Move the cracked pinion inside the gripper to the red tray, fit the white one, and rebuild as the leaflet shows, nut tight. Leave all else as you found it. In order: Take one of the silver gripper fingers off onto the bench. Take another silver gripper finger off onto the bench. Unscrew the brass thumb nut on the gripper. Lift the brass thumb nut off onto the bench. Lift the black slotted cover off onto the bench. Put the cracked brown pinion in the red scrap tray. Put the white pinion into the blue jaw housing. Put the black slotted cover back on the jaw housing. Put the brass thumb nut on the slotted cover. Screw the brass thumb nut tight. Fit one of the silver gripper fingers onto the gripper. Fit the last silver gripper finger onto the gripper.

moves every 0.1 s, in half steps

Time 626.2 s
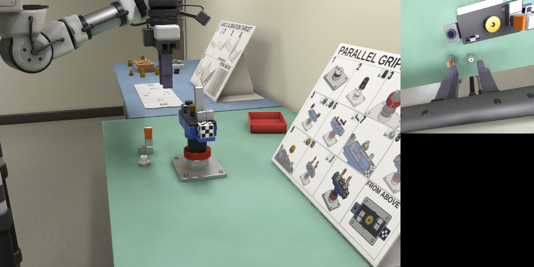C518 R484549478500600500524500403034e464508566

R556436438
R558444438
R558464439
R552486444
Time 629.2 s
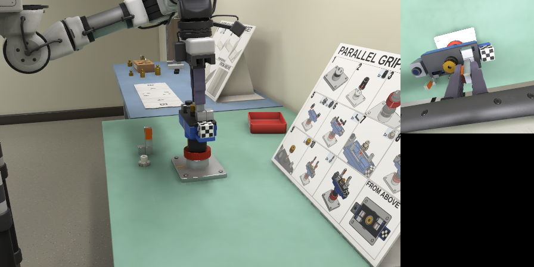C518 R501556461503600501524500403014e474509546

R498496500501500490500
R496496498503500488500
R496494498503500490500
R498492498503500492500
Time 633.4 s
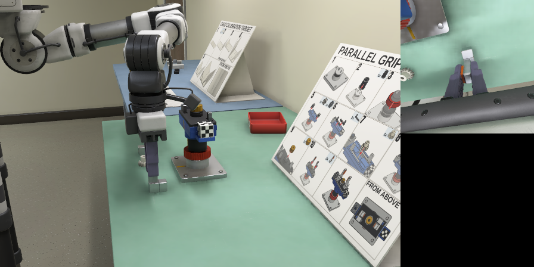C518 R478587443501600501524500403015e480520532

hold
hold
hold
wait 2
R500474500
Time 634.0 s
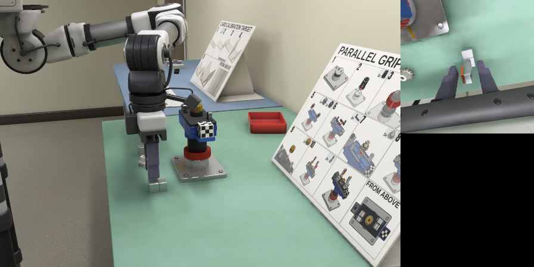C518 R478587443500600501524500403034e480520532

R502446502498502502500
R502422504498508500500
R507412507500512500500
R516408516502518500500
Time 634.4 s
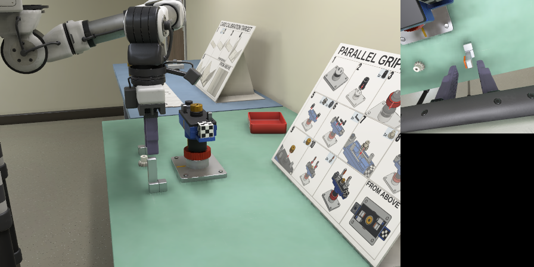C518 R478572444500600500519500402034e479514534

R525412531500520500500
R539428548500522500500
R551444559500522500500
R557456566500522502500
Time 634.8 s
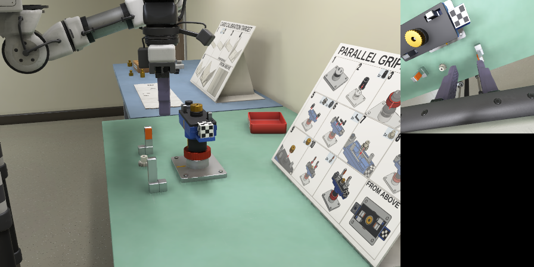C518 R486556453500600500504500400034e476509542

R558466568502522500500
R555480564502520500500
R548494557500516500500
R534514539500512500500
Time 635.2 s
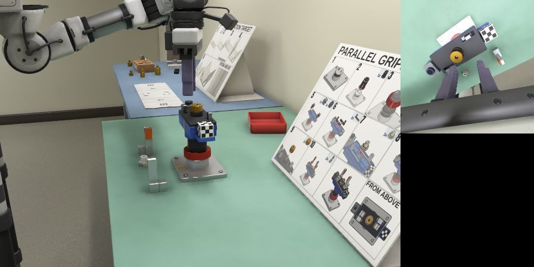C518 R497552466500600500490500401034e473510551

R518530522500510500500
R507526507
hold
hold
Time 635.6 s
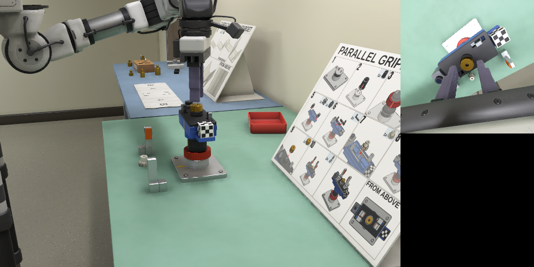C518 R500556469500600500485500401034e473513554

hold
R500502500500544500500
R500504500500586500500e500500500
R500504500500606500500e498496502
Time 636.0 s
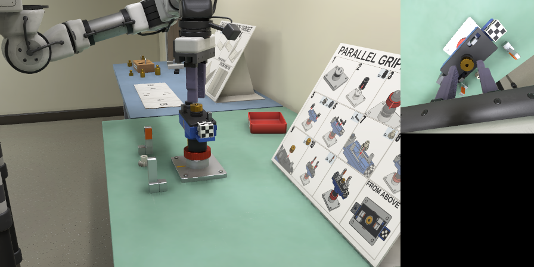C518 R500556469500600500457500410034e473514554

R498504502500600500500
R498512500500564500500
R500518500500524500500
R500520500
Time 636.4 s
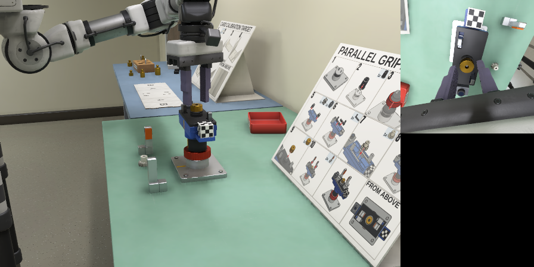C518 R499558469500600500420500440034e473516554

R500520500500500500500
R500514500
hold
R500500500
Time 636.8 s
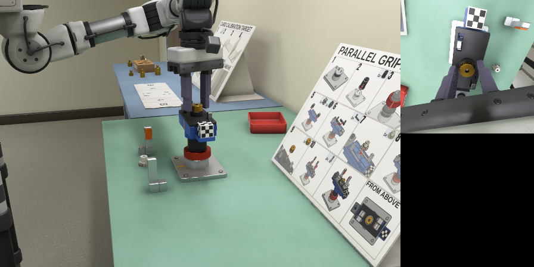C518 R499561469500600500420500440034e473517554

R500500500500500500466
hold
hold
hold
hold
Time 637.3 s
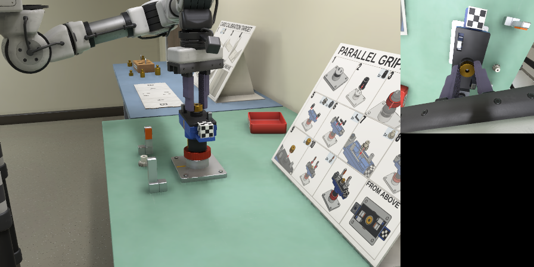C518 R499561469500600500420500440025e473517554

hold
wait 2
R500500500500454500500
R500500500500408500500
R500500500500386500500
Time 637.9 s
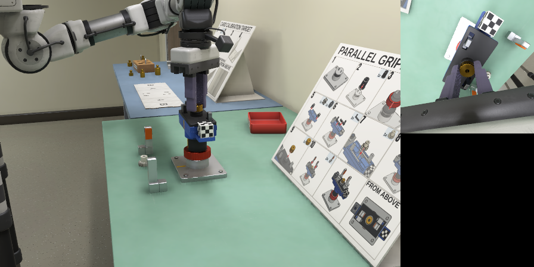C518 R499561469500600500451500413025e473515554

R500500500500384500500
R500500500502384500500
R500500500502384500500
R500500500502384500500
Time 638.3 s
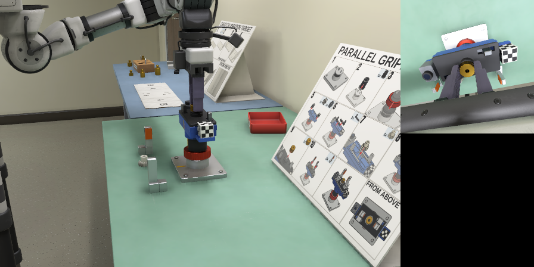C518 R500561469500600500533500405025e471509555

R500500500502386500500
R500500500502386500500e494478497
R500500500502386500500e498492498
R500500500502384500500
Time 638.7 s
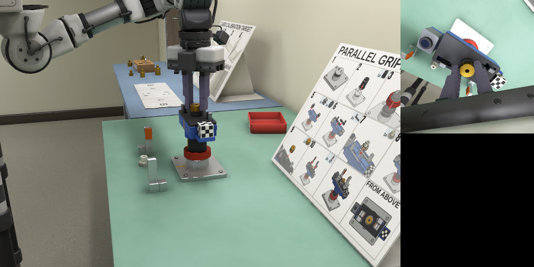C518 R500561469500600500592500460025e470505554

R500500500502384502500e502502498
R500500500502384502500e502502498
R500500498500386500500e502504500
R500500498500386500500e502504500
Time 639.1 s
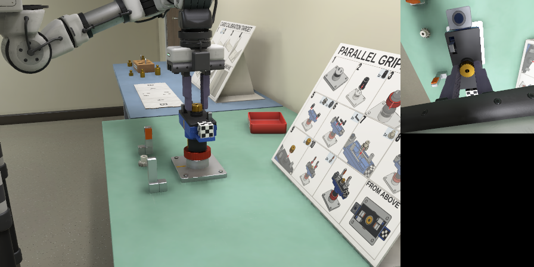C518 R500561469500600500591500541025e470504554

R500500500500384500500
R500500500500384500500e502504500
R500500500500384500500e502504500
R500500500500386500500e500496496
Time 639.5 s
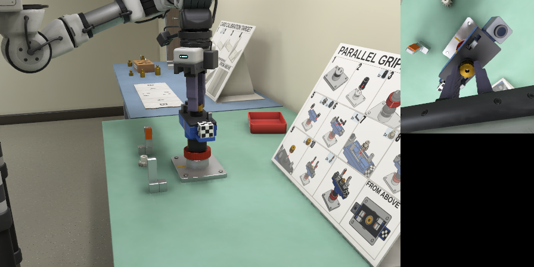C518 R500561469500600500530500595025e470505554

R500500500502386500500e502504498
R500500500502384500500
R500500500502384500500e502504500
R500500500502384500500e502502498
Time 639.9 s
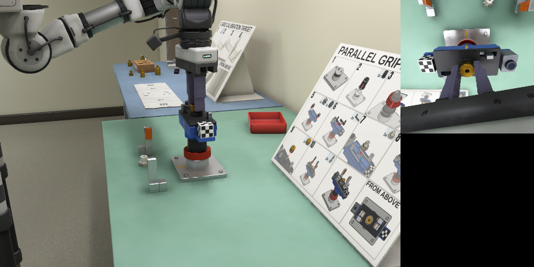C518 R499561469500600500449500586025e469505554

R500500500502386502510e500496498
R500500500502386502509e502500498
R500500500502392500500
R500500500502430500500
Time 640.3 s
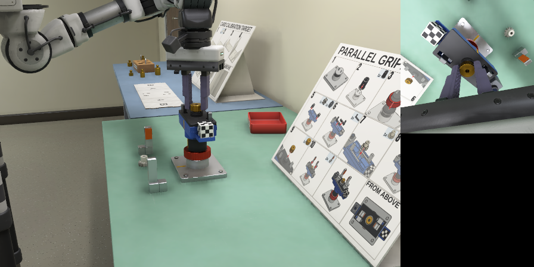C518 R500561469500600500403500526032e469504554

hold
hold
R500500500500500500500
hold
hold
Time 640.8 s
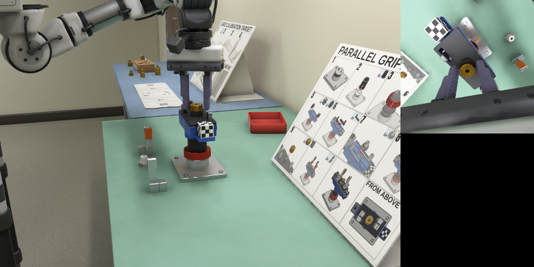C518 R500561469500600500402500521034e469503554

R500500500500546500500e506522503
R500500500500594500500
R500500500498614502500
R500498500498614500500
